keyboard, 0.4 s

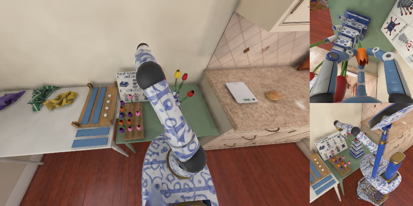R 30 542 546, 37 92 -12, 16 6 98, 28, tips 0 -20 146, 20 11 147, -20 11 146. Base. Camera 866, 0 82 57, 100 0 0

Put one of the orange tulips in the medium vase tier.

> x1 thumb 0 -8 3 index 13 6 5 middle -12 5 5
